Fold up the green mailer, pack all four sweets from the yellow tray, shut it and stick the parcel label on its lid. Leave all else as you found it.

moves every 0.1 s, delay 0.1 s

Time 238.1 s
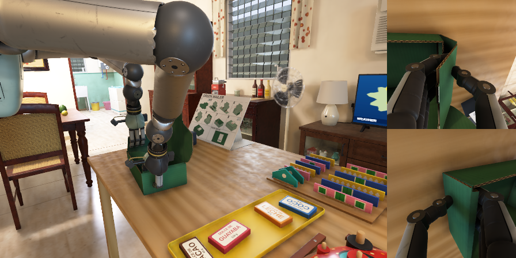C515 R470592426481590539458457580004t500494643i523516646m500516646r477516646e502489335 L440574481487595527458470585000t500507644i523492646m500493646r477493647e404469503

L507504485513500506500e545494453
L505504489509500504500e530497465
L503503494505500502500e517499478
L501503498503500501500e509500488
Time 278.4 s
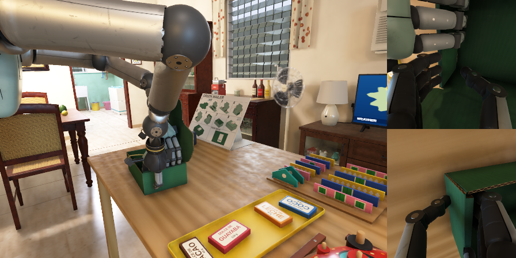C515 R470594427488596526456471585004t500491644i523513646m500513646r477513647e502487348 L481581440520592465460540582031t500525645i523475647m500476647r477477647e408484499

Lr500504499
Li500516499
Li500516498
Lm500509499r500504499
Li500517498
L495520506
Lr500504499
Rt500508497i500495498m500494498r500493498 Li500517498
R499503500t500503499i500498499m500498499r500498499
R499502501t500499500i500501500m500501500r500501500
R499501501 Li500518497
R499500501t500499500i500501500m500501500r500501500 Lm500509498
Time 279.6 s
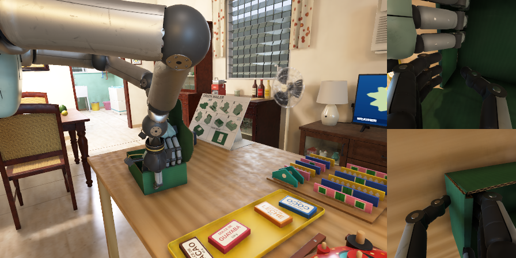C515 R470594427488596526456472585007t500489644i523514647m500515647r477515647e502487349 L481581440520591465460541582030t500525645i523475647m500477647r477477647e408484499

Rt500499500i500501500m500501500
Rt500498500i500502500m500502500r500502500 Li500519497
Lr500503499
Ri500501500m500501500
Ri500499500m500499500r500499500 Li500519497
Rm500498500
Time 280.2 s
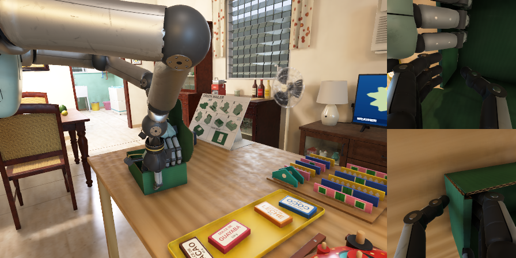C515 R469594427488596526456471585010t500487644i523515647m500515647r477515647e502487349 L481581440520591464460541582030t500525645i523476647m500477647r477478646e408484499

hold
Ri500499500 Li500520497
hold
R500501501 Lr500502500
hold
Li500520496
hold
Li500521496
Rt500502501i500497500m500496500r500496500 Lm500508499
R501501500t500504501i500495500m500495500r500494500
Rm500494500
Rt500501499i500499499m500499499r500498499
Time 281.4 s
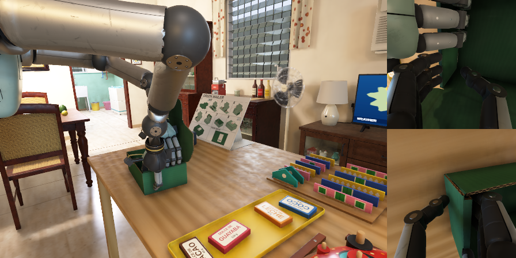C515 R469594427488596526456471585007t500488645i523513647m500513647r477513647e502487349 L481581440520591465460541582030t500525645i523476647m500477647r477477646e408484499

Rt500505497i500497498m500496498r500496498 L495520506
Rt500511495i500495498m500494497r500494497 Li500522496
Rt500514493i500492497m500491496r500492496 Li500522495r500502500
Rt500513494m500492497r500492497
Rm500491497r500491497 Lm500508498
hold
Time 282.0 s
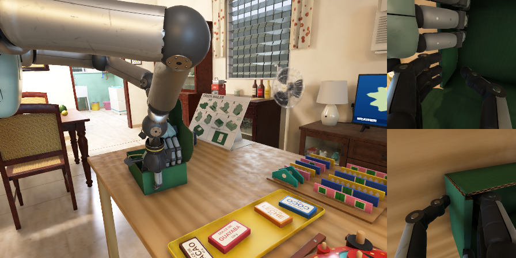C515 R469594427488596526456472585005t500490644i523512646m500512647r477513647e502487349 L482581440520591465460541582029t500525645i523476646m500477646r477478647e408484499

Li500522495
Li500522495r500501500
hold
Li500523495m500507499
hold
L494520507504499501500
L494521507502499499500
R500501500 L494522507499500498500m500507499
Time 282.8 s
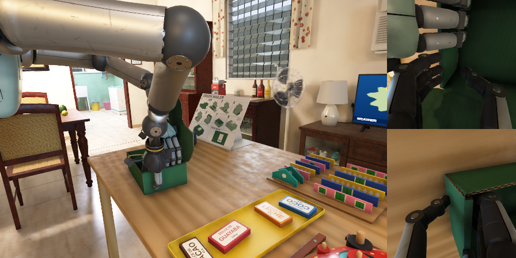C515 R469594427488596526456471585005t500490644i523512646m500512647r477513647e502487349 L481581440521590462460543581030t500525645i523476647m500477647r477477647e406485501

R500502500 L494522507498500498500
R501503500 L495522506498500497500
L495521506497500497500i500524494r500501499
R500503500 L495521506497499498500
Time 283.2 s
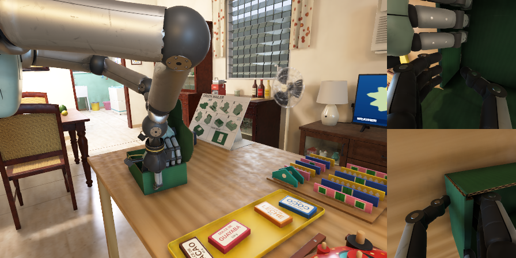C515 R469594427488596526455471585004t500490644i523512646m500512647r477513647e502487349 L481582441526584452464555575030t500525645i523475647m500476647r477476647e401490505

R500504500 L495521505498499498500i500525493
L495520505500499499500m500508498
L495519505503500500500i500526493r500503500
Lm500509498
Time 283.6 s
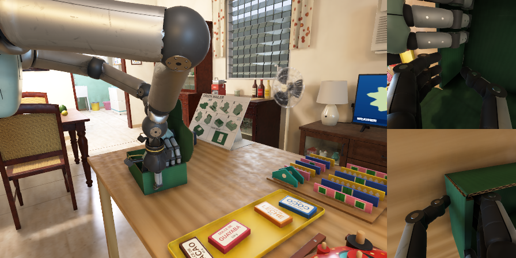C515 R469595427488596526455471585004t500491644i523512646m500513647r477513647e502487349 L481582441529579446466561571031t500525645i523475647m500476647r477476646e398493506

Li500527492
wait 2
L495519504501499500500i500528491m500510498r500504500
R500504500 L495520504498499498500
L495520505497500498500
